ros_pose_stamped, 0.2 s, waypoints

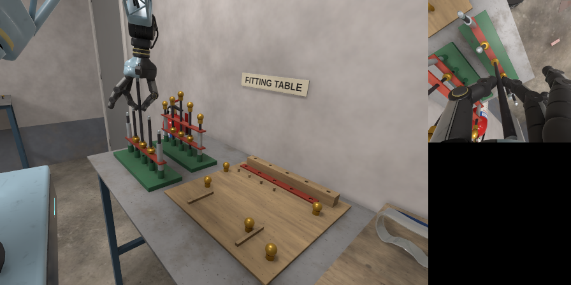R 459 635 270, -10 5 -99, -90 41 11, 5, tips 0 -16 175, 30 96 176, 0 12 177, -30 106 172. Camera 219 -256 466, 52 78 -36, 84 -54 4
pose: {position: {x: 0.4591, y: 0.6350, z: 0.2699}, orientation: {x: 0.540, y: -0.840, z: -0.048, w: 0.028}}
gripper: {position: 0.0048}
thumb: {thumb_x: 0.0000, thumb_y: -0.0164, thumb_z: 0.1749}
index: {index_x: 0.0303, index_y: 0.0955, index_z: 0.1755}
middle: {middle_x: 0.0000, middle_y: 0.0117, middle_z: 0.1774}
ring: {ring_x: -0.0303, ring_y: 0.1061, ring_z: 0.1716}

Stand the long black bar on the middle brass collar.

pose: {position: {x: 0.4591, y: 0.6354, z: 0.2566}, orientation: {x: 0.540, y: -0.840, z: -0.048, w: 0.028}}
gripper: {position: 0.0000}
thumb: {thumb_x: 0.0000, thumb_y: 0.0094, thumb_z: 0.1618}
index: {index_x: 0.0303, index_y: 0.0952, index_z: 0.1757}
middle: {middle_x: 0.0000, middle_y: -0.0267, middle_z: 0.1541}
ring: {ring_x: -0.0303, ring_y: 0.1081, ring_z: 0.1706}
